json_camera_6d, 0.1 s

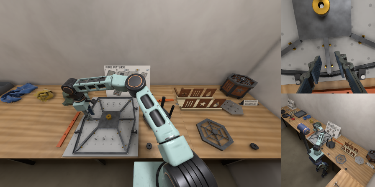R -363 164 690, 1 72 69, 16 68 -71, 38. Base. Camera 1512, 0 -73 -69
{"arm": {"position": [-0.363, 0.164, 0.690], "rotation": [0.986, -0.119, 0.113, 0.164, 0.682, -0.713], "gripper": 0.038}, "base": [0.000, 0.000, 0.000]}

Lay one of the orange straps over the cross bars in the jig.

{"arm": {"position": [-0.397, 0.157, 0.663], "rotation": [0.870, -0.375, 0.321, 0.492, 0.611, -0.620], "gripper": 0.038}, "base": [0.000, 0.000, 0.000]}
